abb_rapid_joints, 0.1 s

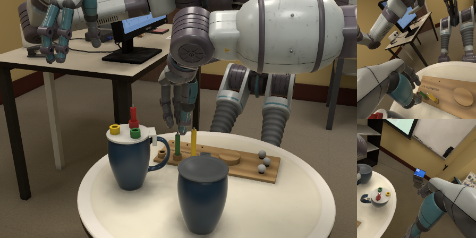R joints 98 58 -37 130 -117 103 -126, 646 -253 280, 0 0 -100, 100 0 0, 119, tips 21 -13 152, 30 130 154, 6 130 155. L joints 125 32 -94 107 121 -69 -67, 574 -44 106, 0 1 -100, 70 71 1, 24, tips 22 -36 153, 34 -81 154, 9 -80 154. Torso joints 281. Camera 1346 269 474, -85 -35 -40, -38 93 1
T_ROB_R: MoveAbsJ [98.3,58.0,-36.6,129.9,-117.0,102.7,-126.3], vmax, fine, tool0;
T_ROB_R: g_MoveTo 119.0;
T_ROB_R: Set_thumb [21.3,-13.5,151.9];
T_ROB_R: Set_index [30.0,129.6,153.6];
T_ROB_R: Set_middle [5.7,130.3,154.5];
T_ROB_L: MoveAbsJ [125.0,32.5,-93.5,107.4,121.2,-69.5,-66.8], vmax, fine, tool0;
T_ROB_L: g_MoveTo 23.7;
T_ROB_L: Set_thumb [21.6,-36.3,153.5];
T_ROB_L: Set_index [34.1,-80.7,154.5];
T_ROB_L: Set_middle [9.5,-80.1,154.2];
Set_torso [281.4];

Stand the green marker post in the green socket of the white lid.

T_ROB_L: MoveAbsJ [124.7,32.4,-93.6,107.3,120.9,-69.3,-66.9], vmax, fine, tool0;
T_ROB_L: g_MoveTo 23.6;
T_ROB_L: Set_thumb [21.7,-36.0,153.5];
T_ROB_L: Set_index [34.2,-81.1,154.6];
T_ROB_L: Set_middle [9.4,-79.8,154.2];
